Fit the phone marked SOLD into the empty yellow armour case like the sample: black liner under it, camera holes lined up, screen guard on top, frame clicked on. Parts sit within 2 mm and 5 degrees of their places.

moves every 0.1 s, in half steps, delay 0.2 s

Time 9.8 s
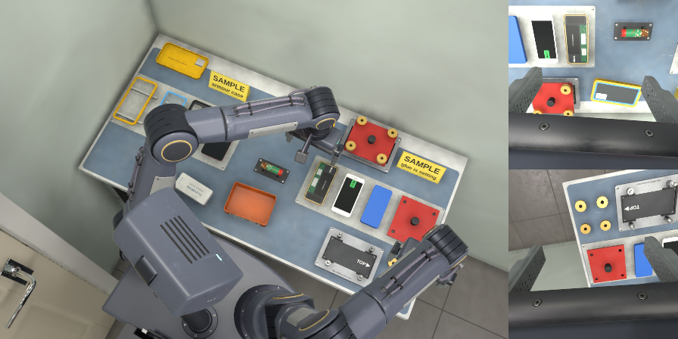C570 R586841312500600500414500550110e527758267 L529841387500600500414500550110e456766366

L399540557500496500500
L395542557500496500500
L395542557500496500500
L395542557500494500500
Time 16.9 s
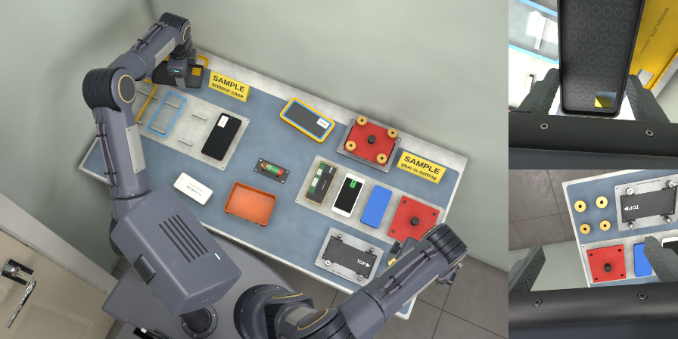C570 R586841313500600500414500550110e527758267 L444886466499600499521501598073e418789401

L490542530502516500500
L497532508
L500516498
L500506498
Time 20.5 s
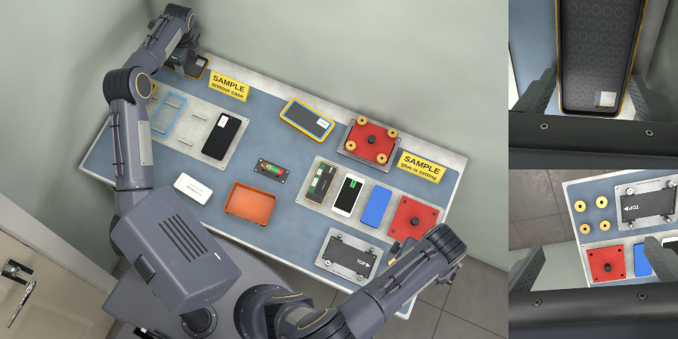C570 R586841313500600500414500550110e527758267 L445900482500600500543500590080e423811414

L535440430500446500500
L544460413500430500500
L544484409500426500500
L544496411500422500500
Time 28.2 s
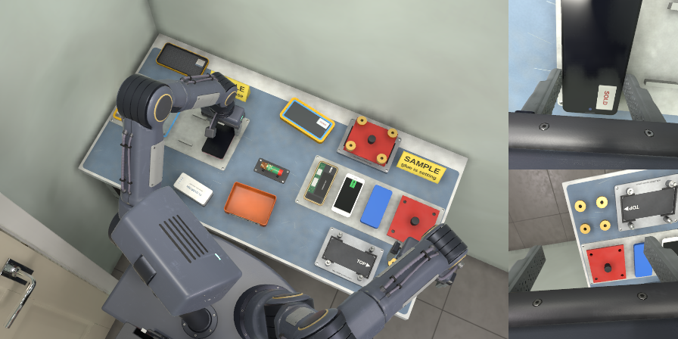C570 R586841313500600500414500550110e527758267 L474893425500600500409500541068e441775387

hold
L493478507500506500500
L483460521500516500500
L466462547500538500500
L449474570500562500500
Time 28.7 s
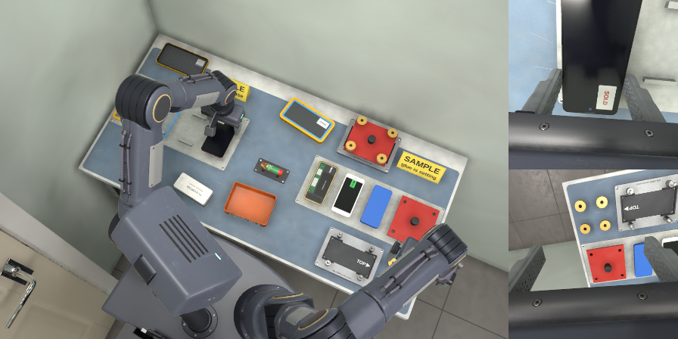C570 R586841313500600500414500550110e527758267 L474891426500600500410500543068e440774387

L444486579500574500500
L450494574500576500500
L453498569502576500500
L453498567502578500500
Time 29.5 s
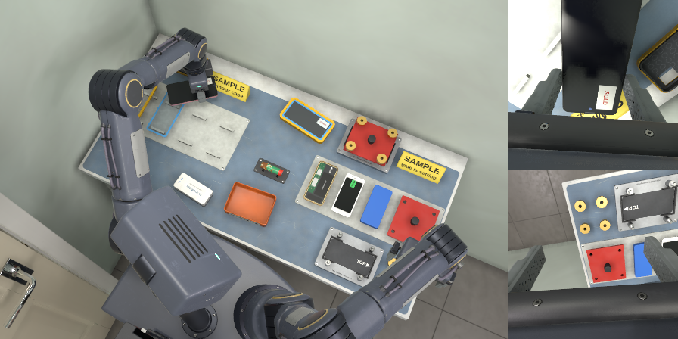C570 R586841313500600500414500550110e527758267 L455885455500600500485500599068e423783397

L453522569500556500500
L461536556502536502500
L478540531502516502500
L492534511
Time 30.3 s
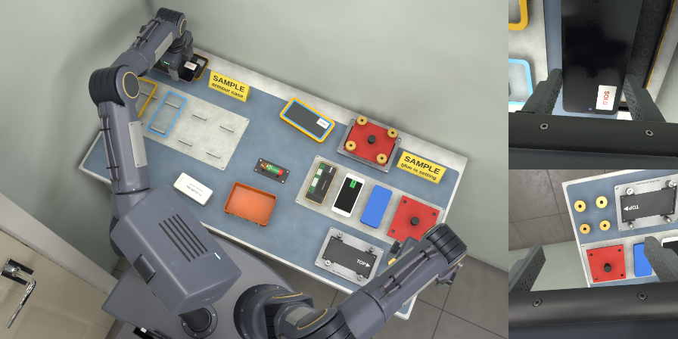C570 R586841313500600500414500550110e527758267 L441895475500600500542500591068e418801409

hold
hold
L502496498
hold
L502496498
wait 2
L508498511504502499500
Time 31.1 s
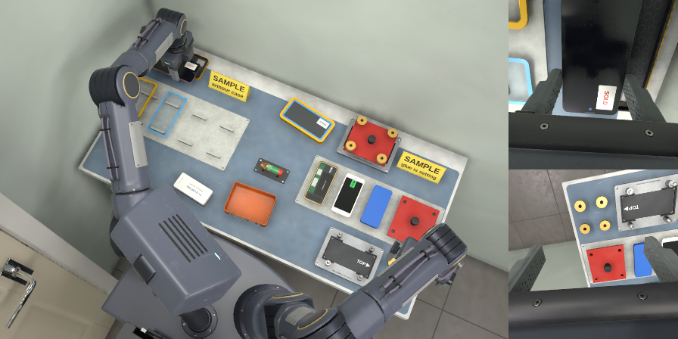C570 R586841313500600500414500550110e527758267 L441895475500600500542500591068e418801409

L516498524506502499500
L518500530508500501500
L514502530510500501500
L509504519508500501500
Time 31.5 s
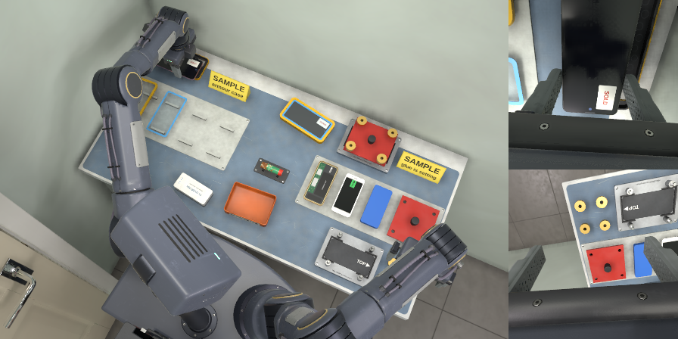C570 R586841313500600500414500550110e527758267 L443895479500600503543498590068e419803410

L505504509
L502504502502500500500
L502504498
L501502492
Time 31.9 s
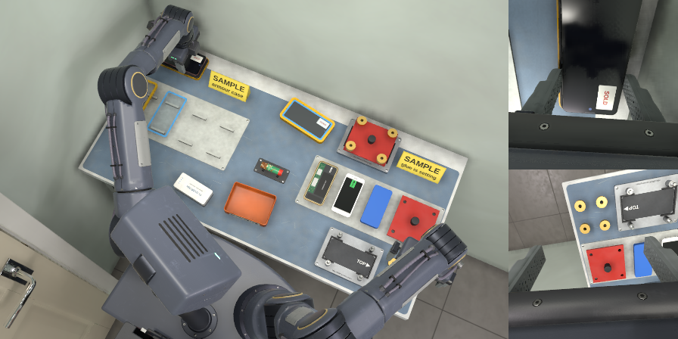C570 R586841313500600500414500550110e527758267 L445897483500600507543494590068e422805411

L503500490
L501500492496500501500
L501502496492500499500
L500504498492500499500
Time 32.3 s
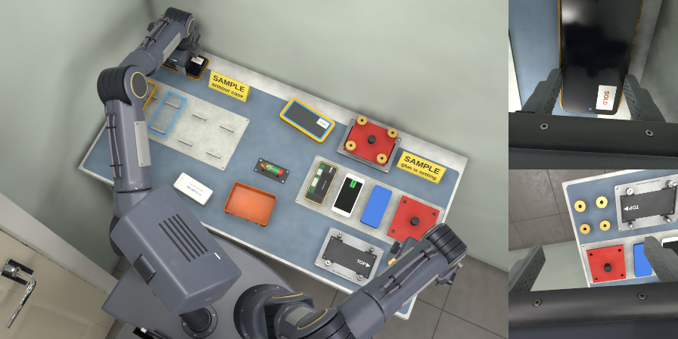C570 R586841313500600500414500550110e527758267 L446898482500600507543494590068e421805411

L500502500492500499500
hold
L500498498498500500500
hold
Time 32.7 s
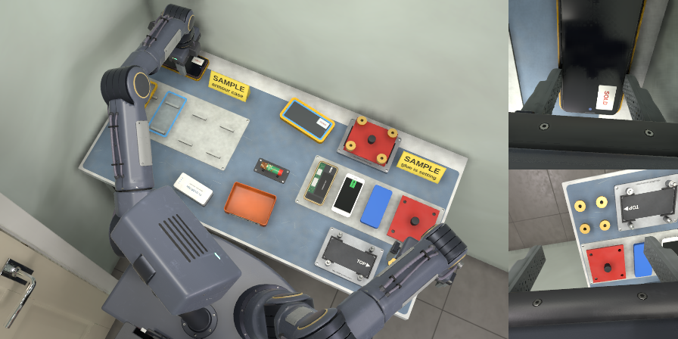C570 R586841313500600500414500550110e527758267 L446899482501600500543499590068e422808413

hold
hold
hold
L498498500
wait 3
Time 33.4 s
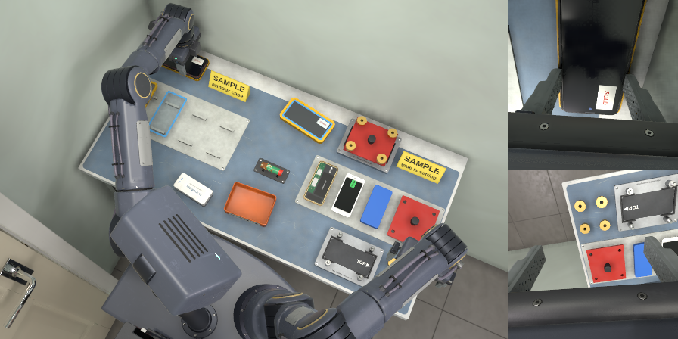C570 R586841313500600500414500550110e527758267 L446899482500600500543500590068e423809413

L500498498500500500510
L500498498500500500506
hold
hold
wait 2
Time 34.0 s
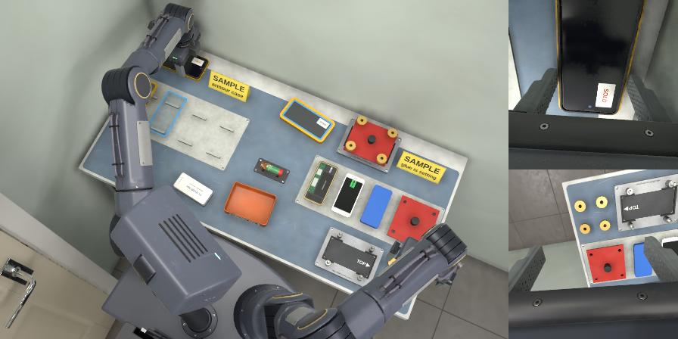C570 R586841313500600500414500550110e527758267 L446899482501600500543500590078e423809413

hold
hold
L497476494
L494454487500492500500
L490444473500468500500
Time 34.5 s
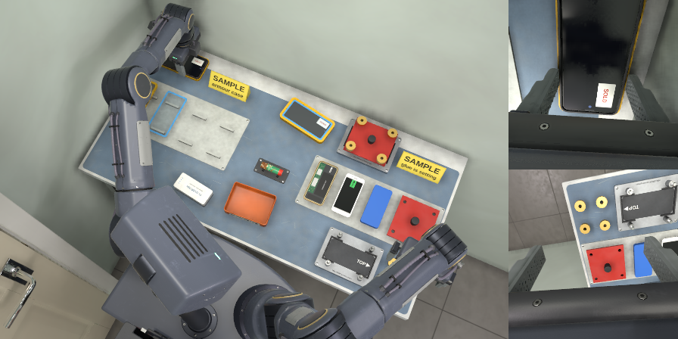C570 R586841313500600500414500550110e527758267 L445899482500600500543500590074e423809413

L486452458500442500500
L484464448500428500500
L482478444500424500500
L482490446500424500500
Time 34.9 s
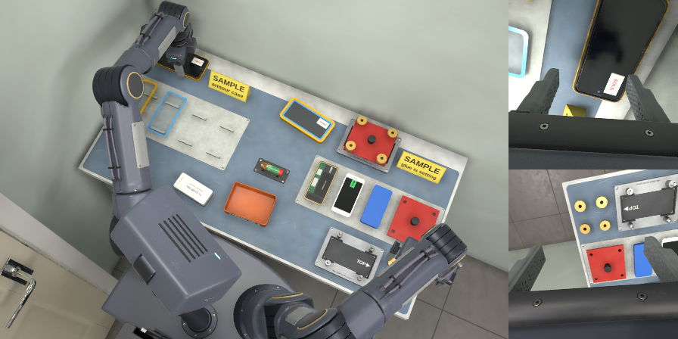C570 R586841313500600500414500550110e527758267 L443888475500600500515500599074e420799408

L481494448500426500500
L480498446498426500500
L482498446498426500500
L480500444500426500500
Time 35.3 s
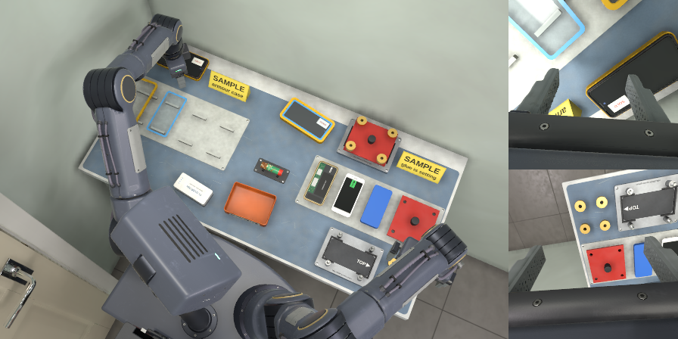C570 R586841313500600500414500550110e527758267 L439887464500600501460499592074e419788401

L479504440500428500500
L479516436500438500500
L481524440500450498500
L486530462500472498500
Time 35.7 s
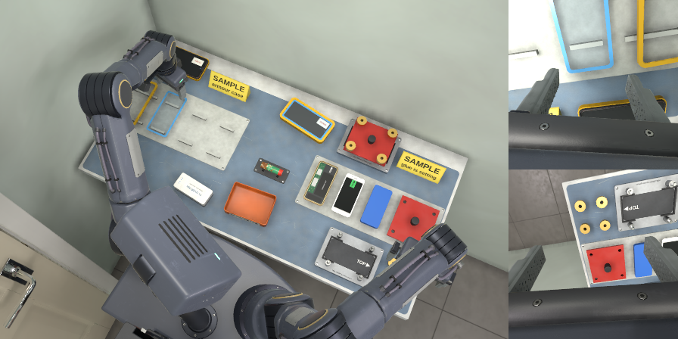C570 R586841313500600500414500550110e527758267 L435888452500600501418500558074e419780394

L494530483498490500500
L497520494
hold
hold
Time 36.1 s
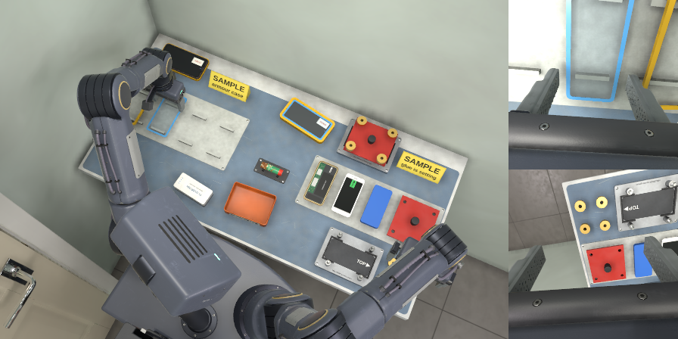C570 R586841313500600500414500550110e527758267 L433894445500600500409500543074e419779392

hold
L500510498
L500522498
L500524498
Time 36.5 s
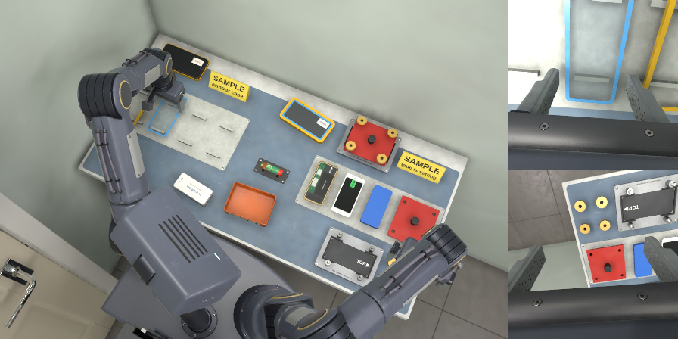C570 R586841313500600500414500550110e527758267 L433894445500600500410500543074e419779392

L500520498
L500512498
hold
L500500500
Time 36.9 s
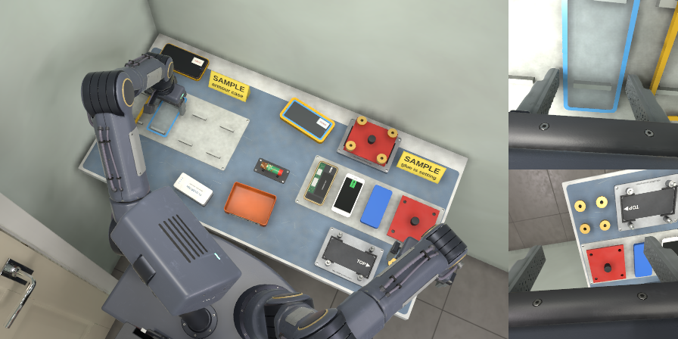C570 R586841313500600500414500550110e527758267 L433899445500600500410500543074e420781395

L500500500500500500492
hold
hold
hold
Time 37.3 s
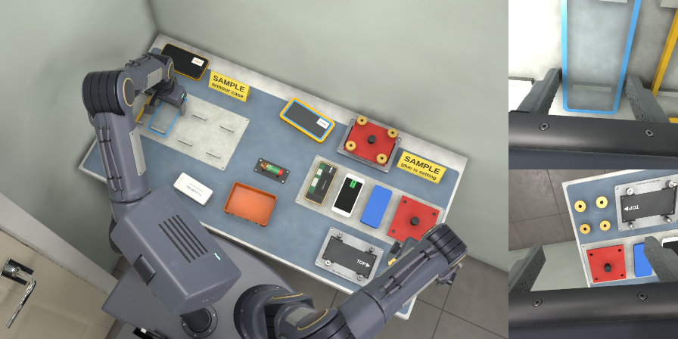C570 R586841313500600500414500550110e527758267 L433900445500600500410500543074e420782395

L500496498
L500492498
L500484498
L500474498
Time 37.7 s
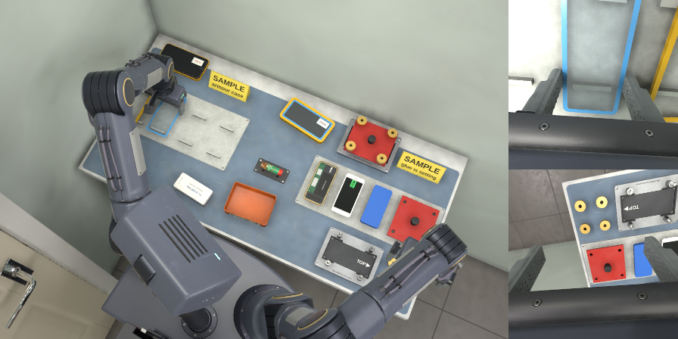C570 R586841313500600500414500550110e527758267 L433900445500600500410500543067e420782395

L500470498
L500480498
L500490498
hold
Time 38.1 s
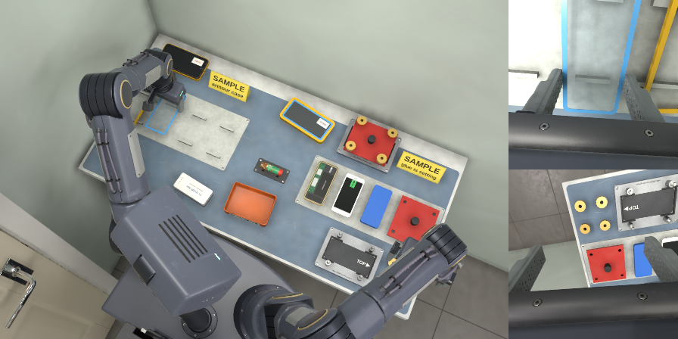C570 R586841313500600500414500550110e527758267 L433895445500600500410500543067e420779393

hold
L501480506500508500500
L505462518500520500500
L511462535502542500500
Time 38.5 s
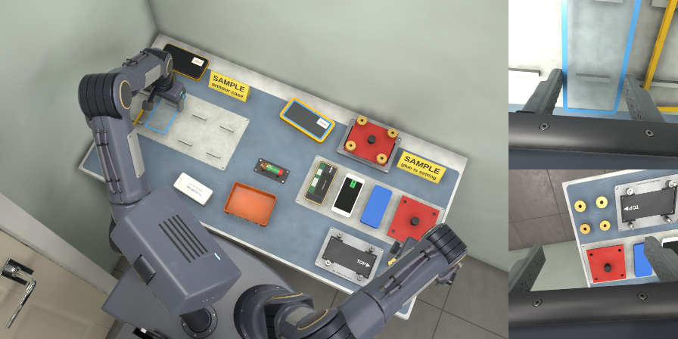C570 R586841313500600500414500550110e527758267 L433894445500600500410500543067e419779392

L517474548500562500500
L518486554500574500500
L517492552500574500500
L517496550500574500500
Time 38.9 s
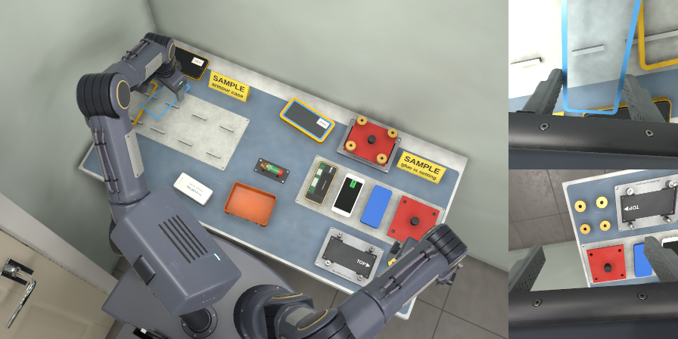C570 R586841313500600500414500550110e527758267 L436887453500600500430500572067e418780393

L517498548502574500500
L515498548502576500500
L517500548502576500500
L517504552500574500500
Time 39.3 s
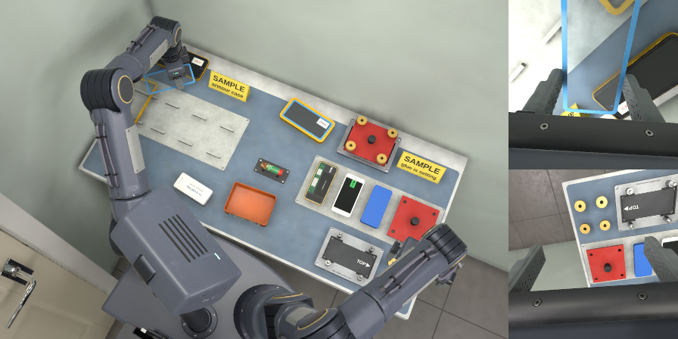C570 R586841313500600500414500550110e527758267 L440887464500600500479500598067e418787400

L518510554500570500500
L517524552502556500500
L515538546502538500500
L510540529502520500500
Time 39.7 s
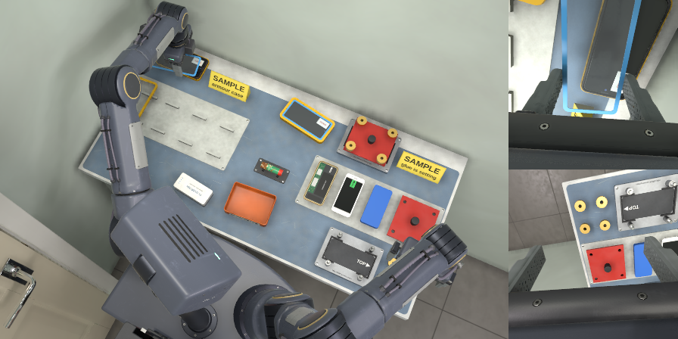C570 R586841313500600500414500550110e527758267 L443888476500600500531500595067e419797407

L506534511
L502516502
L500504500
hold
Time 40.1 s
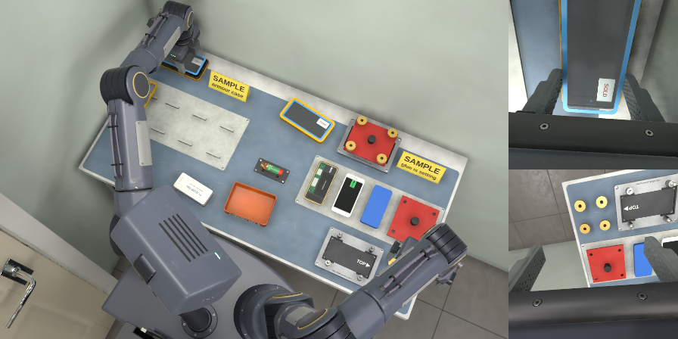C570 R586841313500600500414500550110e527758267 L445896481500600500544500590067e422808412

hold
L500504498
L500510498
L500510498
L500506498
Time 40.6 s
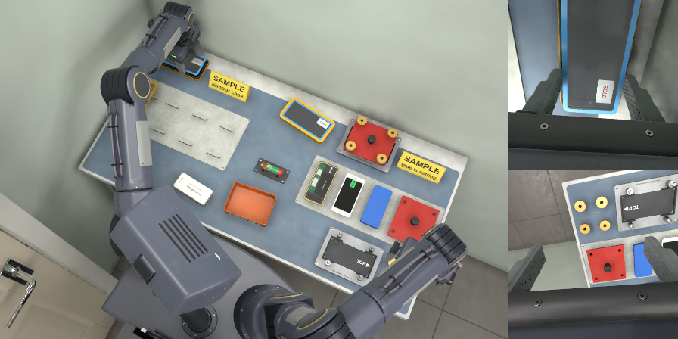C570 R586841313500600500414500550110e527758267 L445897482500600500543499590067e422808413

hold
hold
hold
L500498498500500500507
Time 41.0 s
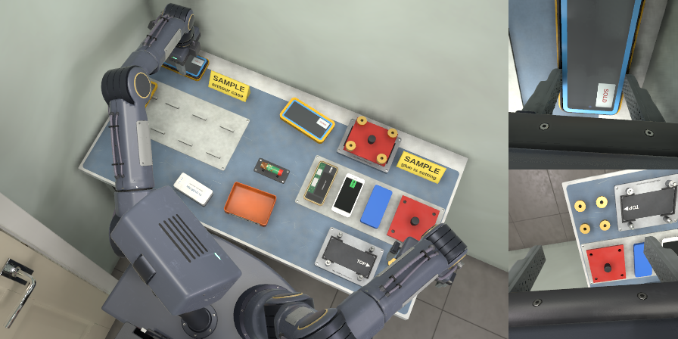C570 R586841313500600500414500550110e527758267 L445899482500600500543500590067e422809413

hold
hold
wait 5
L497476494500500500460
L492454489500494500460
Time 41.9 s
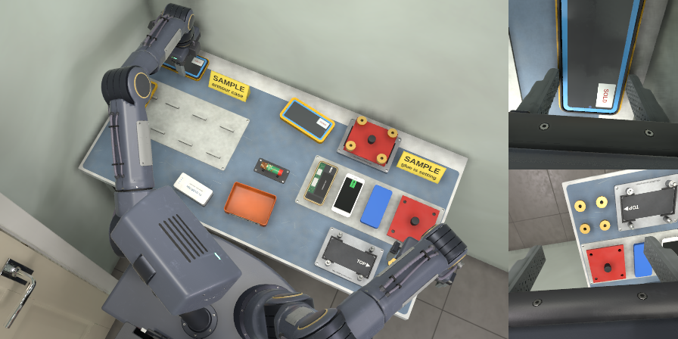C570 R586841313500600500414500550110e527758267 L445899482500600500543500590074e422809413

L478444475498470500460
L466450460496444501500
L459464455494430501460
L457478454494426501469
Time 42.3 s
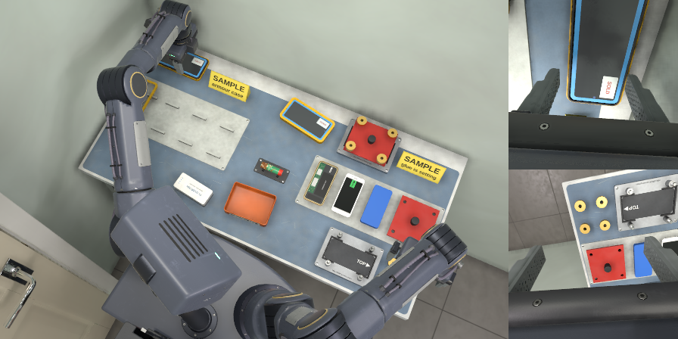C570 R586841313500600500414500550110e527758267 L443892479500600500534500594065e421803410

L459492453494426499500
L459496453493428497500
L459498455495428497500
L459498455495428497500
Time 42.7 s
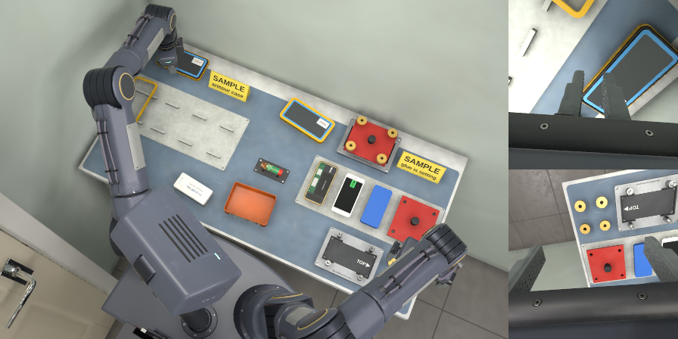C570 R586841313500600500414500550110e527758267 L435887470501600496482504598020e416793404

L459500453495426497500
L459502451495428497500
L454508448497434496500
L455514450497446496500
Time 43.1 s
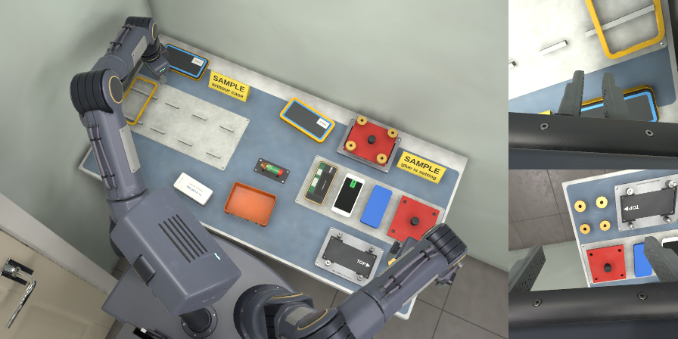C570 R586841313500600500414500550110e527758267 L426887460506600495434508575020e412786398

L469522466498468498500
L483524482
L495516493
hold
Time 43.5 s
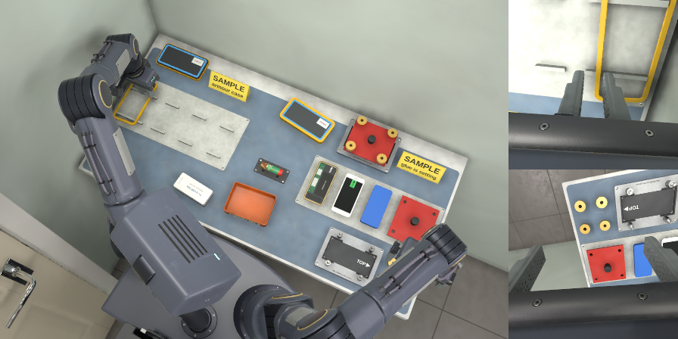C570 R586841313500600500414500550110e527758267 L417890451510599496411511544020e408782393

hold
L500498500
L500502500
L498516500
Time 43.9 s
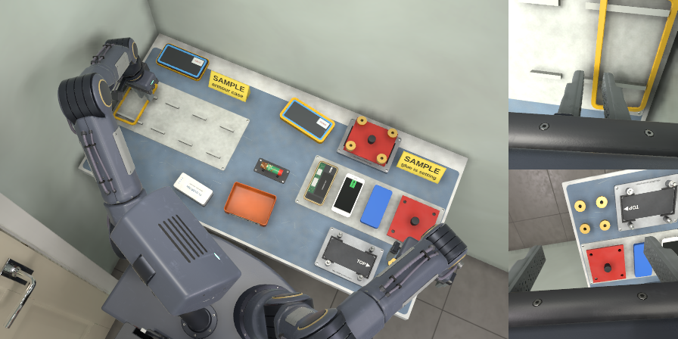C570 R586841313500600500414500550110e527758267 L417892450510599496410511543020e408783393

L496528503
L498530500
L500522498
L502512498
